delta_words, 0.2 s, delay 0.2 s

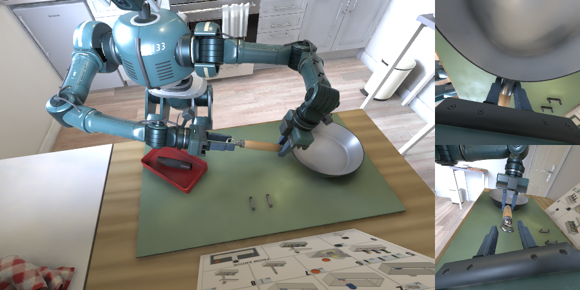R 13 493 387, 96 27 5, 15 -38 -91, 42. L 181 543 395, -28 96 -1, 4 0 -100, 26. Base. Camera 1415, -3 79 61, 100 4 0

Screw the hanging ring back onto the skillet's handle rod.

R left 1 up 1 near 1 tipnear 45 ccw 12 tipright 2 close 40 L right 0 tipaway 0 close 26
